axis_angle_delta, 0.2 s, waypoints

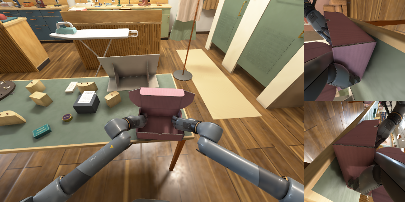R 543 -145 35, 78 -7 -63, 5 100 -4, 11, tips 20 39 123, 25 67 124, 6 66 123, -14 65 120. L 548 106 36, 78 18 -60, -14 98 11, 4, tips 20 -46 123, 25 -66 123, 6 -67 123, -14 -67 120. Base. Head 3 46. Camera 126 4 627, 70 3 -71, 5 -100 0

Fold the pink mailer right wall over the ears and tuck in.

right position: 0.1 0.0 -1.6; rotation: -0.03 -0.99 0.16 6.3; gripper: 0.0; thumb: 0.0 2.4 -1.1; index: -0.1 -0.8 -0.2; middle: 0.0 -0.2 -0.1; ring: 0.0 0.1 0.0
left position: 0.3 0.2 -0.9; rotation: 0.18 -0.96 -0.19 0.7; gripper: 0.0; thumb: 0.2 -2.5 -1.3; index: -0.1 0.9 -0.2; middle: 0.0 0.3 -0.1; ring: 0.0 0.3 0.0
base: 0.0 0.0 0.0
